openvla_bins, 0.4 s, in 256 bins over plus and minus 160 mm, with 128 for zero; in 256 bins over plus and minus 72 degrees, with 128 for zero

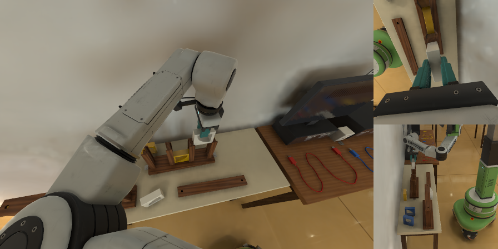R 57 21 447, -1 56 83, -19 -81 55, 26. Base. Head -20 53. Camera 626, 0 -60 -80

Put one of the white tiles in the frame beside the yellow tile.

128 162 173 128 128 128 0 128 128 128 128 128
